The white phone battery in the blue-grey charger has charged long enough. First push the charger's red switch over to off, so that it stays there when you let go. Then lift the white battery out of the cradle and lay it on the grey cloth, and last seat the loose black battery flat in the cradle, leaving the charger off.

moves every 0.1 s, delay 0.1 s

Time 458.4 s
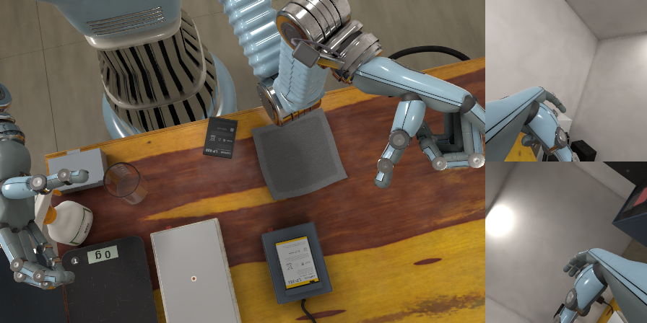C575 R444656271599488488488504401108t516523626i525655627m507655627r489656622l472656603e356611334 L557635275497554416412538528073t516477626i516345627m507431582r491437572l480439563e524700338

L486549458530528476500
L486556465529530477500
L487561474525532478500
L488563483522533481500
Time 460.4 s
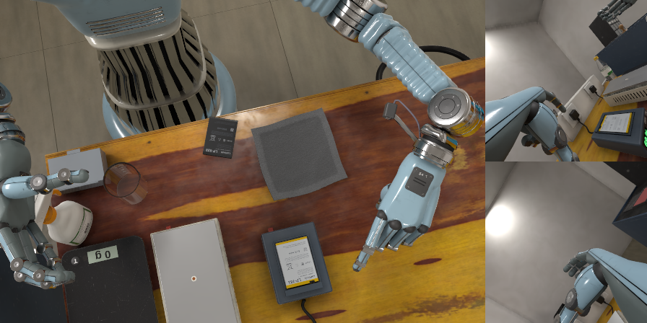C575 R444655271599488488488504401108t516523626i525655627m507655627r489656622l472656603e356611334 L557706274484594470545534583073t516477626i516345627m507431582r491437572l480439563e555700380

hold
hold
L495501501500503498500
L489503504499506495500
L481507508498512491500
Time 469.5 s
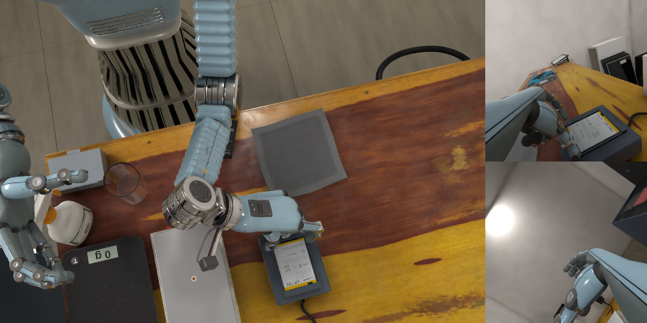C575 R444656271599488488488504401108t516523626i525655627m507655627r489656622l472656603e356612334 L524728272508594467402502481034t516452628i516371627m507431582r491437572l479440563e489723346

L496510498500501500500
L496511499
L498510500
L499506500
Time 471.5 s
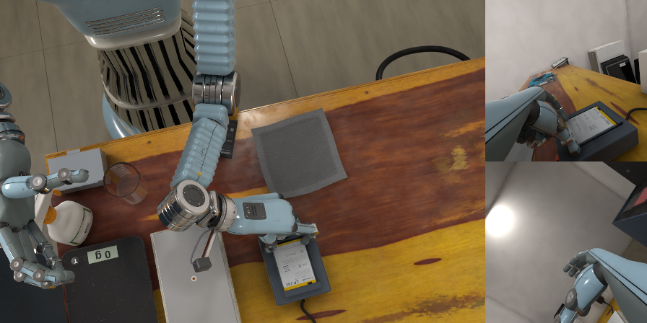C575 R444656271599488488488504401108t516523626i525655627m507655627r489656622l472656603e356612334 L522731272516593467402510482026t517445628i516375627m507431578r491439561l479439553e488724347

L495501501502494492500
L496502502502489495500t499493500m501501496e496490488
L497502503501486498500r499498499e489486485
L497503504500485500500e478485486
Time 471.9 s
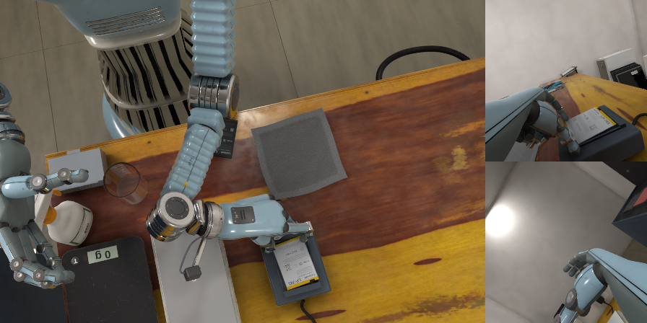C575 R444655271599488488488504401108t516523626i525655627m507655627r489656622l472656603e356611334 L522730272529592473407521471026t517445628i516375627m507431577r491437559l478438551e485720343

L497503504500485502500e475484487
L497504503500487503500t499494500i501512500m500501496e479484488
L498505502499490503500e485487491
L498505502499493503500m500501497e490491494
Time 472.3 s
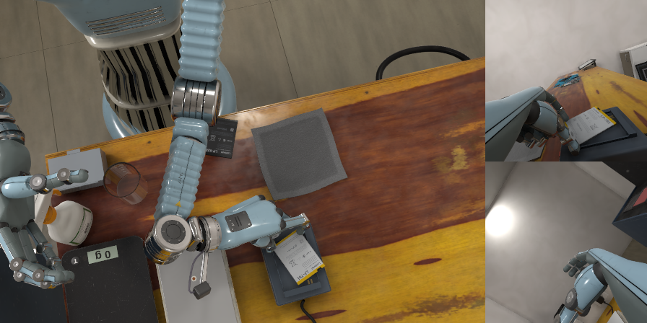C575 R444655271599488488488504401108t516523626i525655627m507655627r489656622l472656603e357611334 L521731274531592478414517452023t518443628i516378628m507431576r490436558l478438551e476713338

L501503502500495502500t498499500i500501500m501501499r500500502l501500502e495496497
L502502502500498501500t498506500i499490500m501500502r500500505l502502505
L502502502t498510500i499485500m501501505r500500508l501501506
L502502502t498510500i499486500m500501505r500501506l501501509
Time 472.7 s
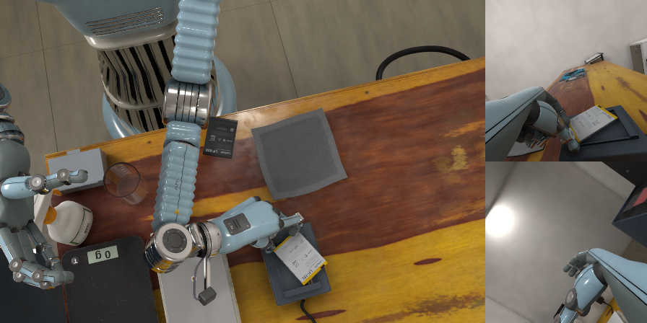C575 R444656271599488488488504401108t516523626i525655627m507655627r489656622l472656603e356612334 L520731274530593478416514447022t518444628i517381627m507431576r490436562l479439555e474713337

Lt498508499m500500504r500500503
Lt497507499r500500503l501501504
Lr500500503l501500502
L499502499t497504499
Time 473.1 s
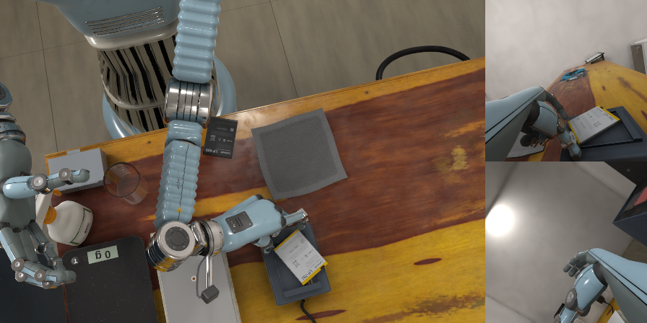C575 R444656271599488488488504401108t516523626i525655627m507655627r489656622l472656603e357612334 L521731275530593478417514447035t517452628i516370627m507432580r491437568l479440562e475713337

L499501499r500500503
L499500499
L499498500r500500502
L499497500
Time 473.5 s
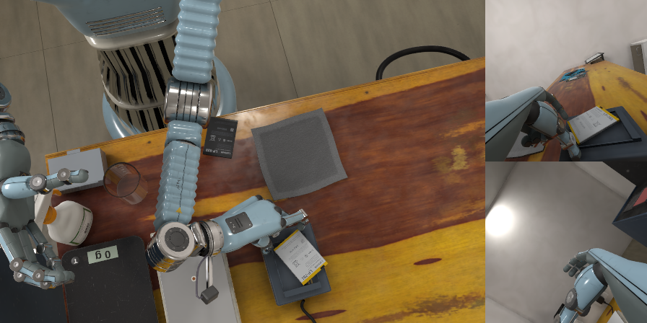C575 R444656271599488488488504401108t516523626i525655627m507655627r489656622l472656603e356612334 L520731274530593478416514447035t516452628i516370627m507431581r491437571l479440563e475713337

L500497500
Lt499500500
Lt500499500
hold
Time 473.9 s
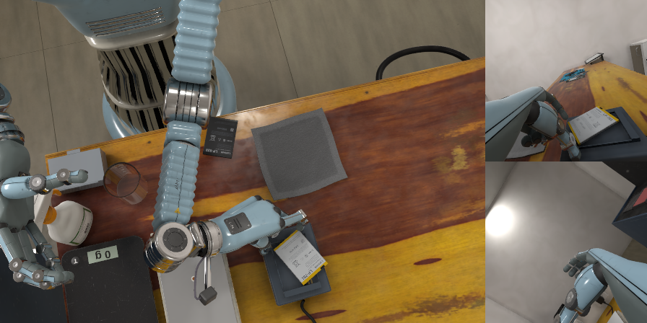C575 R443656271599488488488504401108t516523626i525655627m507655627r489656622l472656603e356612334 L520730274530593478416514447035t517452628i516370627m507431581r491437571l479440563e474712337

hold
hold
hold
L502500502
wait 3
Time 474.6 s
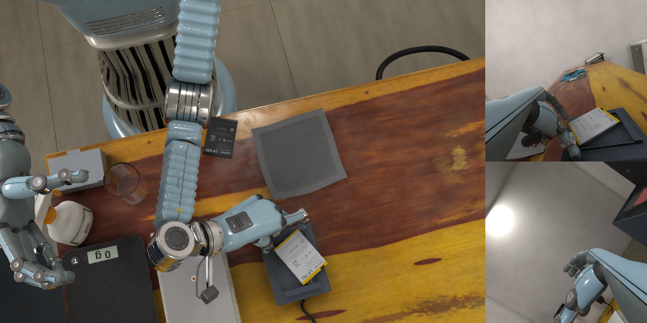C575 R444656271599488488488504401108t516523626i525655627m507655627r489656622l472656603e356612334 L521730275530593478416514447035t517452628i516370627m507431581r491437571l479440563e475713337

L502497497500499500500
L505494493500497499500
L511495486500495497500
L515498480500493497500
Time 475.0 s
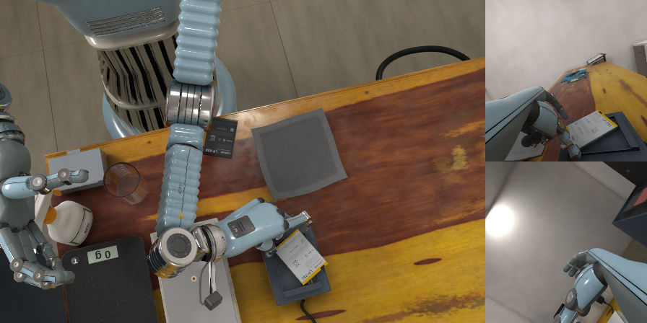C575 R444656271599488488488504401108t516523626i525655627m507655627r489656622l472656603e356612334 L523728271533592480419516443035t517452628i516370627m507431581r491437571l479440563e477707332

L514501481500493497500
L511504487500495498500e514464480
L509504497e512486492
L509503504e508508504
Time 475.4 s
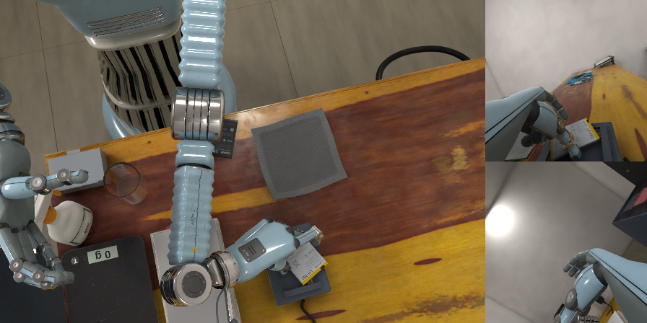C575 R444656270599488488488504401108t516523626i525655627m507655627r489656622l472656603e356611334 L529729266538591483425520437035t517452628i516370627m507431581r491437571l479440563e483693324

L508502507e505517508
L508500507e503515507
L503499503
L497498498
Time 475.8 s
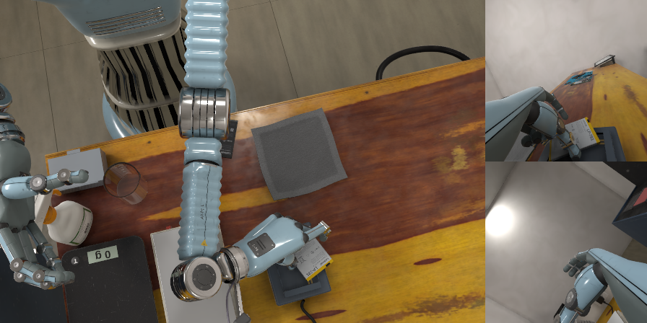C575 R444656271599488488488504401108t516523626i525655627m507655627r489656622l472656603e356611334 L532730268537591483424519437035t517452628i516370627m507431581r491437571l479440563e484699326

hold
hold
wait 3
L499500500
hold
